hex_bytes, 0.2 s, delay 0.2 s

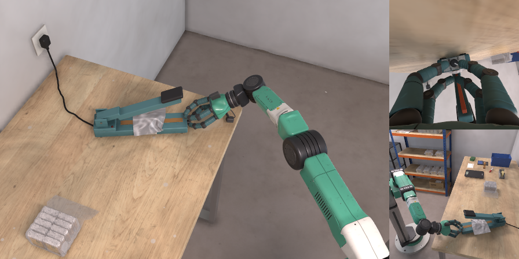R 9 1176 958, -88 44 -16, 8 -19 -98, 17, tips 18 -17 145, 18 16 146, -18 9 146, -18 -7 146. Camera 1214, 2 79 61, 100 -2 0

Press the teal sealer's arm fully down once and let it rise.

8017FF7EF8167FA7E9DA98007E380D80080C80480084B80E80079B80E
